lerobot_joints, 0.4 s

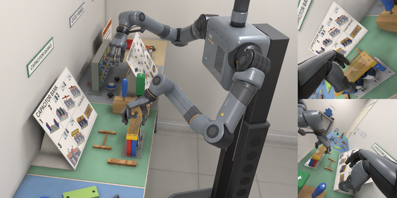R joints 5 55 10 124 88 -76 -25, 501 -266 301, 11 18 -98, 56 80 21, 59, tips 17 9 124, 27 84 125, 6 84 125, -13 40 66. L joints 28 29 -65 115 -1 -87 51, 474 7 125, 9 24 -97, -94 34 0, 59, tips 17 -9 124, 27 -84 124, 6 -84 124, -13 -41 65. Torso joints 803. Base. Camera 799 1281 1056, -25 -82 -52, -97 25 6
{"right_j1.pos": 4.5, "right_j2.pos": 55.2, "right_j3.pos": 10.1, "right_j4.pos": 124.2, "right_j5.pos": 88.4, "right_j6.pos": -75.6, "right_j7.pos": -24.7, "right_grip.pos": 61, "right_thumb_x.pos": 16.7, "right_thumb_y.pos": 9.0, "right_thumb_z.pos": 123.9, "right_index_x.pos": 27.0, "right_index_y.pos": 84.2, "right_index_z.pos": 125.1, "right_middle_x.pos": 5.6, "right_middle_y.pos": 84.0, "right_middle_z.pos": 124.7, "right_ring_x.pos": -13.1, "right_ring_y.pos": 40.5, "right_ring_z.pos": 66.2, "left_j1.pos": 28.3, "left_j2.pos": 28.8, "left_j3.pos": -65.2, "left_j4.pos": 115.4, "left_j5.pos": -0.6, "left_j6.pos": -86.9, "left_j7.pos": 51.3, "left_grip.pos": 62, "left_thumb_x.pos": 16.9, "left_thumb_y.pos": -8.9, "left_thumb_z.pos": 123.7, "left_index_x.pos": 27.0, "left_index_y.pos": -84.5, "left_index_z.pos": 124.4, "left_middle_x.pos": 5.6, "left_middle_y.pos": -84.5, "left_middle_z.pos": 124.5, "left_ring_x.pos": -13.2, "left_ring_y.pos": -40.5, "left_ring_z.pos": 65.4, "t1.pos": 803.5, "forward.pos": 0.0, "left.pos": 0.0, "turn_left.pos": 0.0}

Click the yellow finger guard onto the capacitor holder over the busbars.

{"right_j1.pos": 4.4, "right_j2.pos": 55.2, "right_j3.pos": 10.2, "right_j4.pos": 124.3, "right_j5.pos": 88.4, "right_j6.pos": -75.6, "right_j7.pos": -24.6, "right_grip.pos": 61, "right_thumb_x.pos": 16.6, "right_thumb_y.pos": 8.2, "right_thumb_z.pos": 123.4, "right_index_x.pos": 27.2, "right_index_y.pos": 84.6, "right_index_z.pos": 125.1, "right_middle_x.pos": 5.6, "right_middle_y.pos": 84.1, "right_middle_z.pos": 124.8, "right_ring_x.pos": -13.3, "right_ring_y.pos": 40.3, "right_ring_z.pos": 66.1, "left_j1.pos": 29.4, "left_j2.pos": 29.1, "left_j3.pos": -63.9, "left_j4.pos": 124.9, "left_j5.pos": 1.0, "left_j6.pos": -96.5, "left_j7.pos": 50.5, "left_grip.pos": 61, "left_thumb_x.pos": 17.0, "left_thumb_y.pos": -8.7, "left_thumb_z.pos": 123.6, "left_index_x.pos": 26.7, "left_index_y.pos": -84.4, "left_index_z.pos": 124.2, "left_middle_x.pos": 5.6, "left_middle_y.pos": -84.8, "left_middle_z.pos": 124.3, "left_ring_x.pos": -13.2, "left_ring_y.pos": -40.6, "left_ring_z.pos": 66.6, "t1.pos": 803.5, "forward.pos": 0.1, "left.pos": 0.0, "turn_left.pos": 0.0}
